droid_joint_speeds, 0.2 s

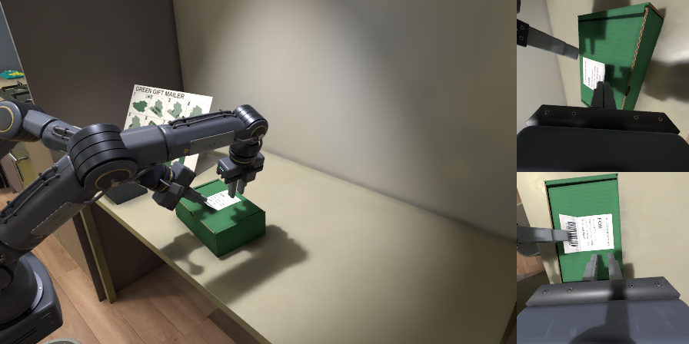R joints 35 40 28 52 -17 85 -89, 566 -413 128, 11 32 -94, 96 -28 2, 18. L joints -53 73 18 52 -72 57 -15, 504 -341 107, 68 -19 -70, -68 19 -71, 0. Torso joints 403. Base. Camera -27 -948 599, 70 54 -46, 60 -80 -2

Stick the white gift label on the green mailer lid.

[-0.21, -0.02, -0.01, 0.25, -0.02, -0.23, 0.28, 0.84, -0.01, 0.01, 0.00, -0.01, 0.00, 0.00, 0.00, 1.00, 0.000, 0.000, 0.000, 0.00]
